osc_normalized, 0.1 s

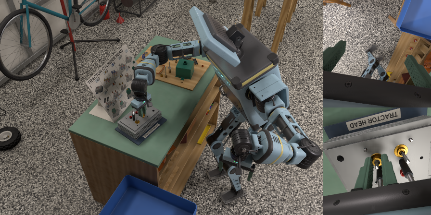R 579 -107 113, 0 0 -100, 88 47 0, 16. L 374 511 257, 0 0 -100, 70 -72 0, 110. Base. Camera 897 1117 1399, -24 -67 -70, -93 37 -4

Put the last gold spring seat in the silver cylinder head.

[-0.001, -0.001, -0.024, 0.000, 0.000, 0.000, 0.85, 0.000, 0.000, 0.000, 0.000, 0.000, 0.000, -1.00, 0.000, 0.000, 0.000]
